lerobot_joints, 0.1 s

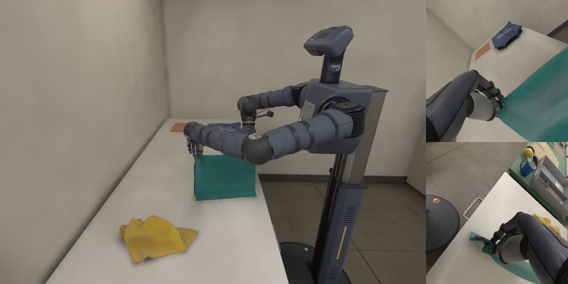R joints 71 34 -77 127 79 -76 -1, 340 -27 1011, 0 -21 -98, -3 98 -21, 1, tips 12 37 124, 20 54 125, 1 54 126, -13 48 122, -28 49 110. L joints 79 25 -86 73 118 -52 -54, 581 -17 1009, 0 -20 -98, -3 98 -20, 0, tips 18 -43 122, 21 -58 127, 4 -54 125, -12 -48 122, -28 -50 109. Torso joints 759. Base. Camera 479 995 1487, 4 -93 -38, -100 -4 0
{"right_j1.pos": 70.6, "right_j2.pos": 33.8, "right_j3.pos": -77.1, "right_j4.pos": 127.2, "right_j5.pos": 79.0, "right_j6.pos": -76.3, "right_j7.pos": -1.0, "right_grip.pos": 1, "right_thumb_x.pos": 12.1, "right_thumb_y.pos": 37.4, "right_thumb_z.pos": 124.1, "right_index_x.pos": 20.4, "right_index_y.pos": 53.8, "right_index_z.pos": 125.1, "right_middle_x.pos": 0.6, "right_middle_y.pos": 53.7, "right_middle_z.pos": 125.9, "right_ring_x.pos": -12.9, "right_ring_y.pos": 47.7, "right_ring_z.pos": 121.8, "right_little_x.pos": -27.5, "right_little_y.pos": 49.4, "right_little_z.pos": 109.5, "left_j1.pos": 79.0, "left_j2.pos": 24.7, "left_j3.pos": -86.1, "left_j4.pos": 73.4, "left_j5.pos": 118.2, "left_j6.pos": -51.8, "left_j7.pos": -54.1, "left_grip.pos": 0, "left_thumb_x.pos": 18.0, "left_thumb_y.pos": -43.4, "left_thumb_z.pos": 122.4, "left_index_x.pos": 21.1, "left_index_y.pos": -57.6, "left_index_z.pos": 126.6, "left_middle_x.pos": 4.3, "left_middle_y.pos": -53.8, "left_middle_z.pos": 125.4, "left_ring_x.pos": -12.2, "left_ring_y.pos": -47.8, "left_ring_z.pos": 122.0, "left_little_x.pos": -27.9, "left_little_y.pos": -49.8, "left_little_z.pos": 109.4, "t1.pos": 758.9, "forward.pos": 0.0, "left.pos": 0.0, "turn_left.pos": 0.0}

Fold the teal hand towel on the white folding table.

{"right_j1.pos": 74.9, "right_j2.pos": 31.4, "right_j3.pos": -75.8, "right_j4.pos": 126.8, "right_j5.pos": 82.6, "right_j6.pos": -78.8, "right_j7.pos": 2.1, "right_grip.pos": 0, "right_thumb_x.pos": 21.5, "right_thumb_y.pos": 80.5, "right_thumb_z.pos": 98.0, "right_index_x.pos": 19.0, "right_index_y.pos": 31.2, "right_index_z.pos": 113.3, "right_middle_x.pos": 5.0, "right_middle_y.pos": 38.7, "right_middle_z.pos": 117.9, "right_ring_x.pos": -12.3, "right_ring_y.pos": 47.8, "right_ring_z.pos": 121.7, "right_little_x.pos": -27.5, "right_little_y.pos": 49.3, "right_little_z.pos": 109.5, "left_j1.pos": 80.6, "left_j2.pos": 25.6, "left_j3.pos": -84.3, "left_j4.pos": 74.0, "left_j5.pos": 119.6, "left_j6.pos": -54.3, "left_j7.pos": -53.6, "left_grip.pos": 0, "left_thumb_x.pos": 21.5, "left_thumb_y.pos": -79.9, "left_thumb_z.pos": 98.6, "left_index_x.pos": 19.2, "left_index_y.pos": -29.2, "left_index_z.pos": 112.5, "left_middle_x.pos": 5.2, "left_middle_y.pos": -41.3, "left_middle_z.pos": 118.7, "left_ring_x.pos": -12.2, "left_ring_y.pos": -47.7, "left_ring_z.pos": 122.0, "left_little_x.pos": -27.7, "left_little_y.pos": -50.6, "left_little_z.pos": 109.4, "t1.pos": 758.5, "forward.pos": 0.0, "left.pos": 0.0, "turn_left.pos": 0.0}
